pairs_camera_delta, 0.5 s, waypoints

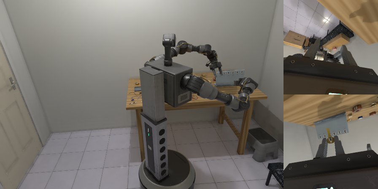R 892 -103 1813, 18 -4 98, -98 -1 18, 21. L 735 -183 1864, 30 95 -5, 89 -27 36, 62. Base. Camera 989, -8 -89 -46

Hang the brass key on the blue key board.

R: position x=+0 y=+0 z=-1 grip=-21 | L: position x=+0 y=+0 z=-2 | base forward=+54 left=+3 turn_left=+6.5
